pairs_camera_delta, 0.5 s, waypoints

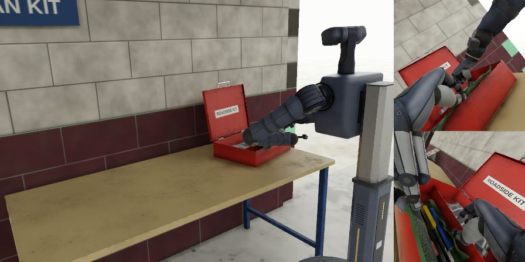R 437 62 2066, -41 89 19, -91 -40 -9, 12, tips 15 28 124, 15 66 125, 7 43 74, -10 40 66, -21 39 60. L 490 54 1955, -12 51 85, 17 85 -49, 0, tips 17 -37 126, 17 -51 126, 6 -45 62, -10 -43 56, -22 -42 51. Base. Camera 697, -4 -97 -25

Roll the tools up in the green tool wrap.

R: position x=+5 y=+8 z=+6 rotation rx=+0.9 ry=-0.6 rz=+1.2 grip=-1 index index_x=+0 index_y=+1 index_z=+0 middle middle_x=+0 middle_y=+0 middle_z=-1 ring ring_x=+0 ring_y=+0 ring_z=+0 little little_x=+0 little_y=+0 little_z=+0 | L: position x=+0 y=+0 z=+0 grip=+1 thumb thumb_x=+0 thumb_y=-24 thumb_z=-10 index index_x=+5 index_y=+22 index_z=-10 middle middle_x=+0 middle_y=+0 middle_z=+1 ring ring_x=+0 ring_y=+0 ring_z=+0 little little_x=+0 little_y=+0 little_z=+0 | base forward=+0 left=+0 turn_left=+0.0
